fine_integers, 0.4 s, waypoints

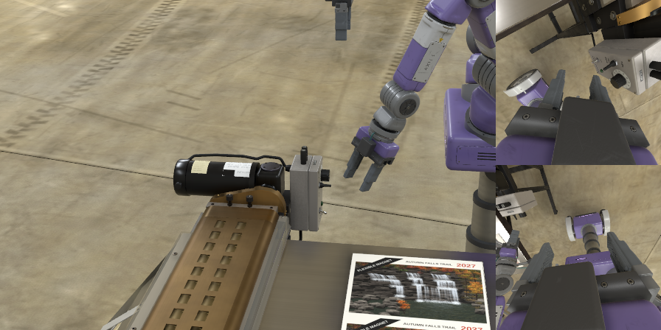R 425 57 1301, 0 0 -100, 0 -100 0, 94. L 358 371 1026, 40 2 -92, 75 -59 31, 44. Camera 236 2114 1864, 20 -89 -42, -98 -20 -4
42538,5694,130128,-31409,9,-2,9400,35765,37143,102608,25983,13302,5566,4442

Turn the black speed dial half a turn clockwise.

42541,5704,130128,-31413,11,1,9400,35948,34817,98365,21191,14766,7937,4442
